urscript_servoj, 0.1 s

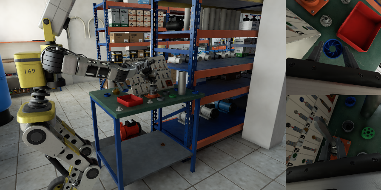R joints 73 -2 -69 46 -124 48 10, 675 82 118, 58 43 -70, 60 -80 0, 15. L joints 62 58 -75 108 -102 50 -8, 480 161 67, 34 -48 -81, -82 -58 0, 52. Torso joints 343. Base. Camera 50 -1095 426, 40 87 -30, 91 -42 -2
servoj([1.2760, -0.0332, -1.2045, 0.7999, -2.1647, 0.8305, 0.1745]) # right
rq_move(220) # right
servoj([1.0863, 1.0118, -1.3088, 1.8872, -1.7784, 0.8767, -0.1372]) # left
rq_move(134) # left
set_torso([0.343])
set_base([0.000, 0.000, 0.0000])

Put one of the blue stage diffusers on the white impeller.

servoj([1.2514, -0.0584, -1.2131, 0.7393, -2.1575, 0.7977, 0.1435]) # right
rq_move(234) # right
servoj([1.0859, 1.0091, -1.3086, 1.8809, -1.7744, 0.8761, -0.1424]) # left
rq_move(144) # left
set_base([0.000, 0.000, 0.0001])
